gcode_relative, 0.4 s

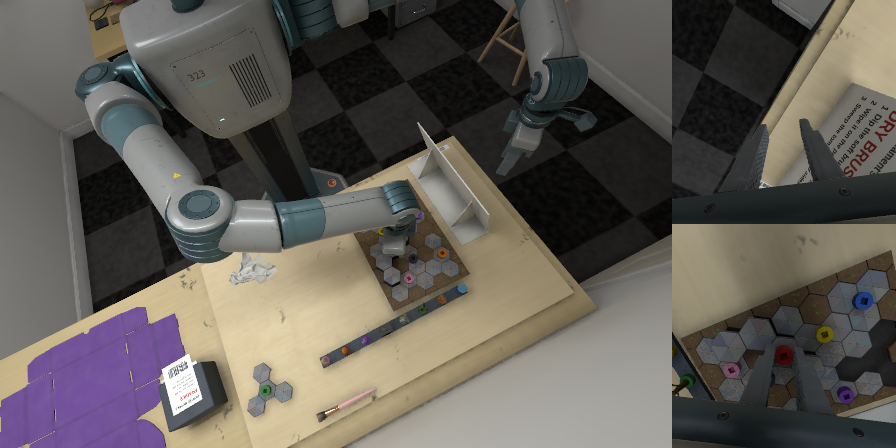R 563 184 912, 0 -1 -100, -85 53 0, 23. L 519 538 976, 1 -1 -100, 64 -77 1, 42. Base. Camera 778 36 1700, -40 5 -91, 43 89 -14

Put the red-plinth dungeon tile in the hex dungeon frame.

T1 G91 G1 X0.0 Y0.7 Z-12.5 A-0.1 B-0.3 C-0.5 S0.0
